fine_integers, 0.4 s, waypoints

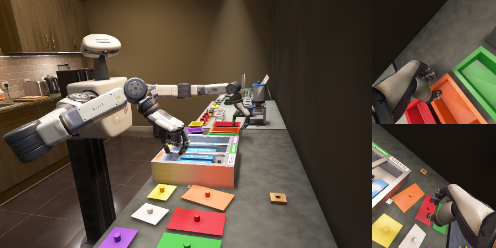R 520 -361 993, 0 0 -100, 100 1 0, 30, tips 15 24 124, 24 69 125, 6 69 125, -10 40 66, -21 39 60. L 682 340 865, -36 4 -93, -93 10 36, 36, tips 15 -22 124, 21 -72 126, 4 -72 126, -12 -73 122, -27 -75 109. Base. Camera 760 -1043 1282, -26 92 -27, 96 26 -6
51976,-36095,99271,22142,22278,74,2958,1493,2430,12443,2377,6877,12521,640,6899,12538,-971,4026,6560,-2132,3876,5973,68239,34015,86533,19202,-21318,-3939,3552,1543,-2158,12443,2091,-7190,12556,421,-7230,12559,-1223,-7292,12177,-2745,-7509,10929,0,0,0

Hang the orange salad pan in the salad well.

51985,-36076,99271,22142,22277,68,2959,1510,2438,12445,2328,6841,12524,643,6904,12535,-975,4019,6563,-2110,3879,5979,68109,34102,81693,19155,-21453,-3917,1884,1455,-2964,12435,2090,-6275,12553,422,-6354,12554,-1220,-6410,12176,-2751,-6632,10929,-1,-24,3
